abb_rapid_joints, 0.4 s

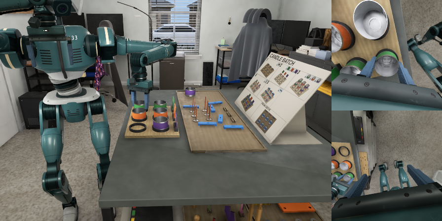R joints 120 13 -91 85 -61 97 -106, 416 1 275, 0 0 -100, 0 -100 0, 110. L joints 64 83 -70 131 -96 88 2, 321 325 42, 0 0 -100, -71 -70 0, 56. Torso joints 367. Base. Camera 1312 128 430, -88 28 -38, 31 95 0
T_ROB_R: MoveAbsJ [119.9,12.8,-91.5,85.0,-61.3,97.4,-106.3], vmax, fine, tool0;
T_ROB_R: g_MoveTo 110.0;
T_ROB_L: MoveAbsJ [64.0,82.7,-69.7,130.9,-95.9,87.9,2.2], vmax, fine, tool0;
T_ROB_L: g_MoveTo 56.3;
Set_torso [367.1];
Set_base [0.0,0.0,0.0];

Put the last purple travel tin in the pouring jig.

T_ROB_L: MoveAbsJ [64.2,82.7,-69.5,131.0,-95.6,88.1,2.2], vmax, fine, tool0;
T_ROB_L: g_MoveTo 71.3;
Set_base [0.1,0.0,0.0];
